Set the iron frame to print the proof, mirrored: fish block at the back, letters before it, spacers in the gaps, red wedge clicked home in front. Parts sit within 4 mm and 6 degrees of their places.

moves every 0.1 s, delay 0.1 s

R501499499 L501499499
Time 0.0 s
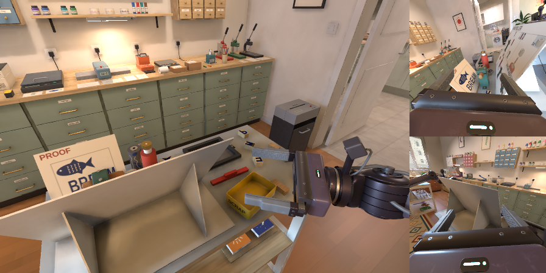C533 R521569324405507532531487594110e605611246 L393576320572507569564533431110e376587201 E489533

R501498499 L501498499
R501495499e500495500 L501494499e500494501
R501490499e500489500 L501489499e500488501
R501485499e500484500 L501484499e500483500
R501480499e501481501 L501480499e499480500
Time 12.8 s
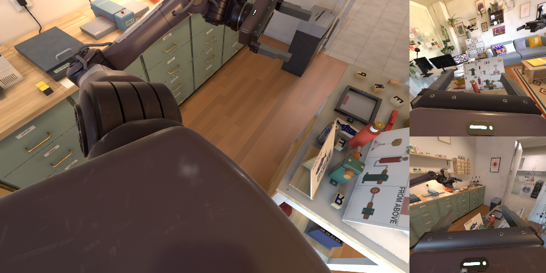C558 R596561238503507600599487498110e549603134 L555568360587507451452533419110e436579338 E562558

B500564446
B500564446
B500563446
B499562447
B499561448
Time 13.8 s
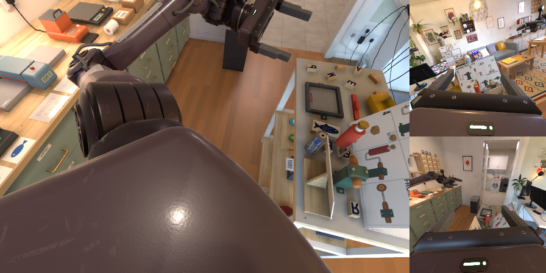C558 R596561238503507600599487498110e549603134 L555568360587507451452533419110e436579339 E562558

B499548459
B500545462
B499541465
B499537468
B499533472
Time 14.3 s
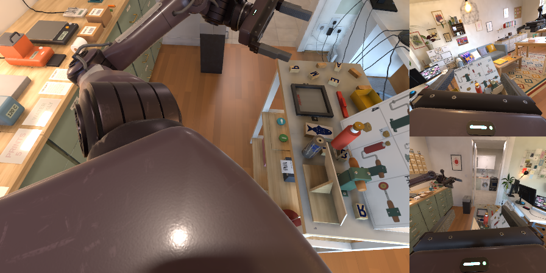C558 R596561238503507600599487498110e548603134 L555568359587507451452533419110e436579339 E562558

B499529476
B499524479
B499519483
B500515488
B500510492
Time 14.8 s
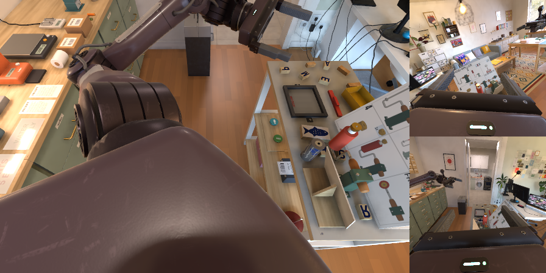C558 R596561238503507600599487498110e546603134 L555568359587507451452533419110e437579341 E562558

B500505496
B500503498
B502505497
B505511495
B507517493
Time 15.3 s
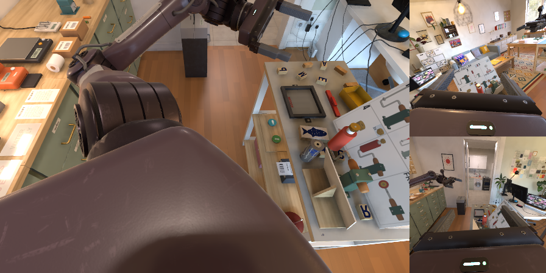C558 R596561238503507600599487498110e545603136 L555568360587507451452533419110e436579343 E562558

B509523491
B511528488
B513533486
B515537484
B518541482
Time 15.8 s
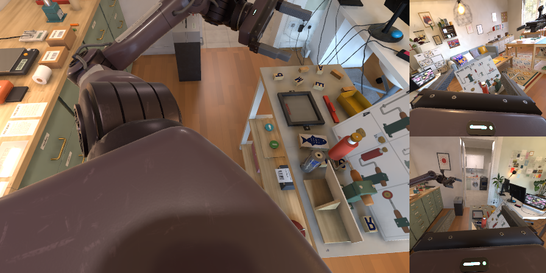C558 R596561238503507600599487498110e546603134 L555568360587507451452533419110e436579340 E562558

B520545480
B521549478
B522553477
B523555476
B524558475
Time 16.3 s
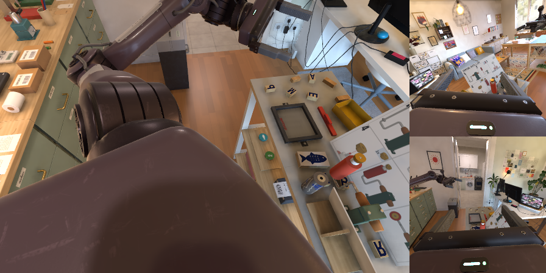C558 R596561238503507600599487498110e546603133 L555568360587507451452533419110e436579339 E562558

B525560474
B526561474
B526561473
B527562473
B527562473
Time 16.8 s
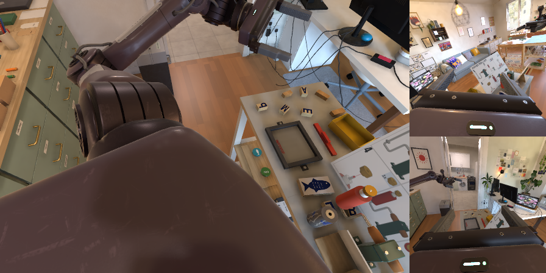C558 R596561238503507600599487498110e547603132 L555568360587507451452533419110e436579338 E562558

B526562473
B525561473
B525559474
B524557476
B523554477
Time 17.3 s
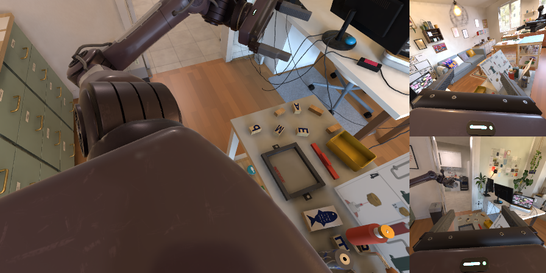C558 R596560238503507600599487498110e547603132 L555568360587507451452533419110e436579338 E562558

B522551477
B521548478
B519545481
B516540483
B514536484
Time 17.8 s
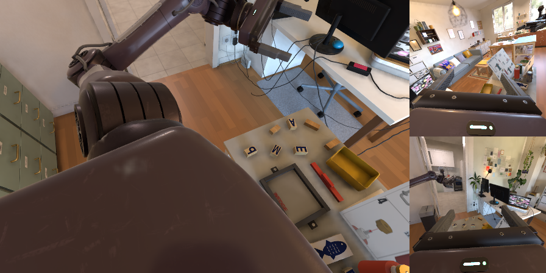C558 R596561238503507600599487498110e546603133 L555568359587507451452533419110e436579339 E562558

B513531486
B511526489
B508521491
B506516493
B504510496
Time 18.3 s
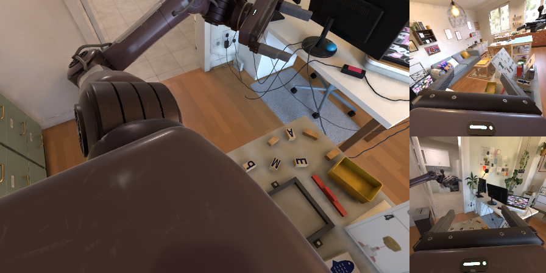C558 R596561238503507600599487498110e545603134 L555568359587507451452533419110e436579340 E562558

hold
hold
hold
hold
hold
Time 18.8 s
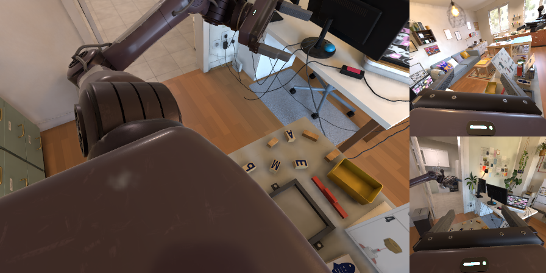C558 R596561238503507600599487498110e545603136 L555568359587507451452533419110e436579343 E562558

hold
hold
hold
hold
hold
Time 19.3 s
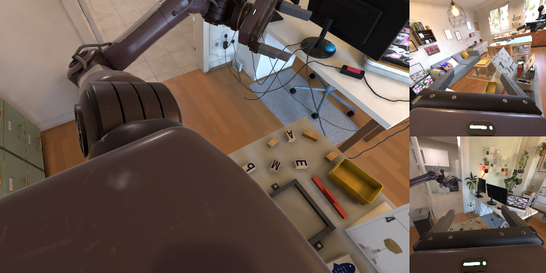C558 R596561238503507600599487498110e545603135 L555568360587507451452533419110e436579342 E562558

E489500
E465499
E433498
E401497
E375496
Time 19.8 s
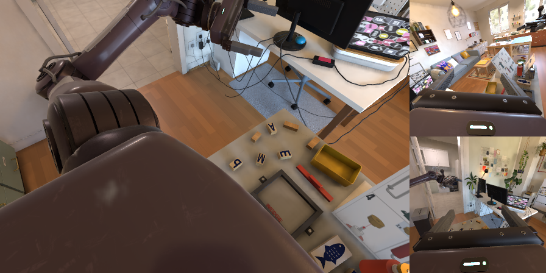C558 R593561256485507599598487516110e562603145 L532568368594507468467533411110e418579329 E552558

E358496
E353496
E360496
E378496
E405497
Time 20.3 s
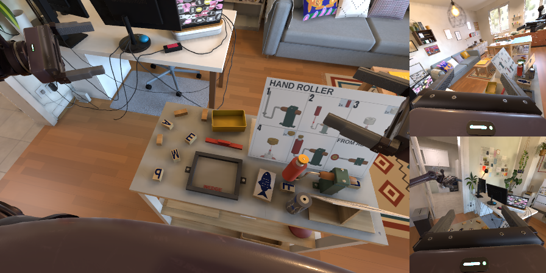C556 R551561315421507561560487579110e605603214 L429568354591507542537533413110e374579247 E508556

E439498
hold
hold
hold
hold
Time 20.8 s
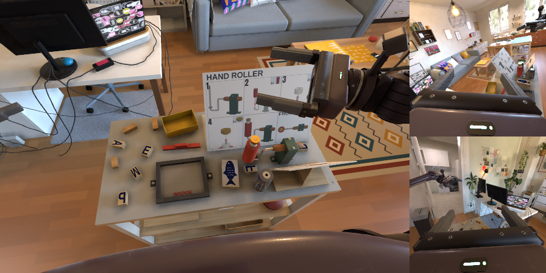C556 R527561327408507537536487592110e606603244 L399569331576507565560533427110e374580213 E492556

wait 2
L510505501498498501460
L520512503496496503500
L531520504494494505500
L539526506491492505500
L543528507490491505500
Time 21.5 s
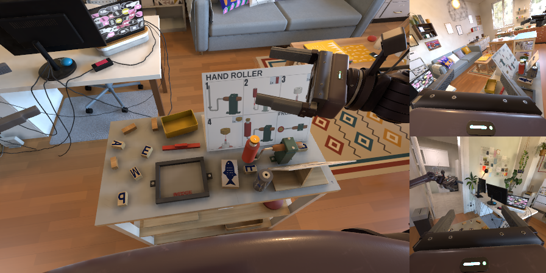C556 R527561327407507537536487592110e606603244 L407574332572514568562531428110e377583211 E492556

L543528507490491506500
L543529507490492506500
L543529507490492506500
L542528506490492505500
L541527506490492505500
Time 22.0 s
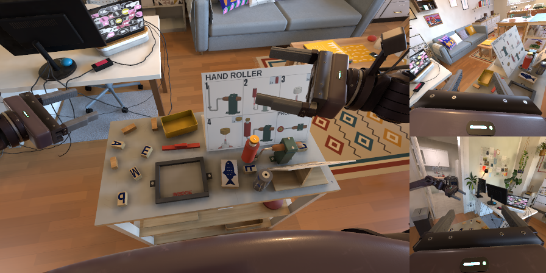C556 R527561327407507537536487592110e606603244 L431591336557535574571525434070e376583213 E492556

L537527505490492505500e490492534
L534526504490492504500e504520537
L536526503491493503500e517537539
L540527501491493503500e524541541
L542528498491492503500e530539540
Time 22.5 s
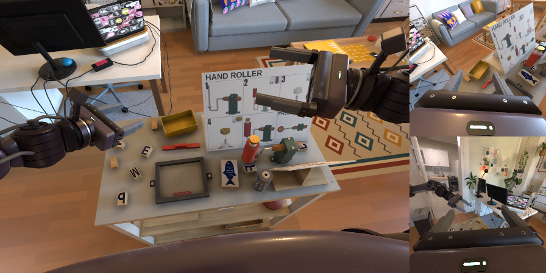C556 R527561327407507537536487592110e606603244 L452606339543553573578519441070e376588231 E492556

L543528496491491502500e533534536
L543528493492490501500e532528530
L542528491493489501500e531525521
L540528489494489500500e526519516
L541528486495489498500
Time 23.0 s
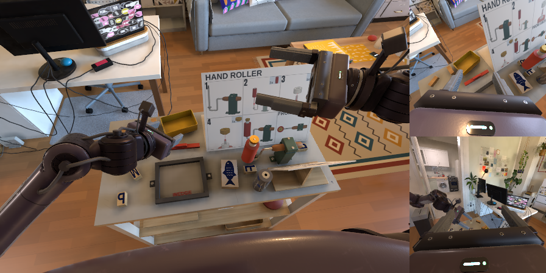C556 R527561327407507537536487592110e606603244 L475622337528566570587514453070e393606248 E492556

L540529485495489498500
L539529485495489498500
L538529485496489498500
L539529484496489498500
L540529483496489498500
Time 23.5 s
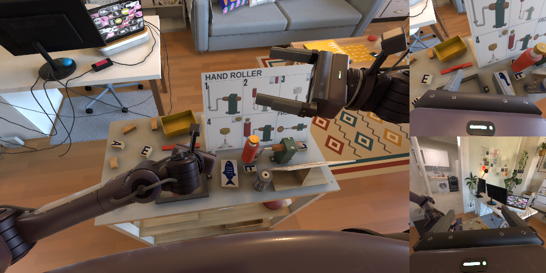C556 R527561327407507537536487592110e606603244 L498638329514572568596507472070e403604267 E492556

L541528483496489497500
L538527485496490497500
L532528489496492497500
L523525494497494498500
L512520499499497499500
